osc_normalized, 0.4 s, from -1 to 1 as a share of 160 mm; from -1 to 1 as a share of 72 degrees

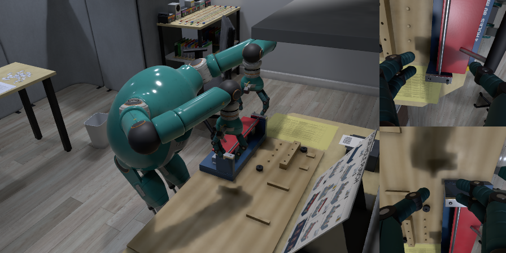R 449 -172 170, -1 -1 -100, -99 -10 1, 37, tips 0 -28 145, 12 27 147, -12 27 146. L 403 115 192, 1 1 -100, -100 -8 -1, 79, tips 0 48 146, 12 -47 146, -12 -48 147. Base. Camera 886 -1003 852, -50 70 -52, 84 54 -7

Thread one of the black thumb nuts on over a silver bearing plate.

[0.177, 0.502, -0.116, 0.006, 0.000, 0.222, 0.40, 0.000, 0.000, 0.000, 0.000, 0.000, 0.000, 0.000, 0.000, 0.000, 0.003, 0.554, -0.012, -0.010, 0.003, 0.041, -0.25, 0.000, 0.000, 0.000, 0.000, 0.000, 0.000, 0.000, 0.000, 0.000, 0.000, 0.000, 0.000]
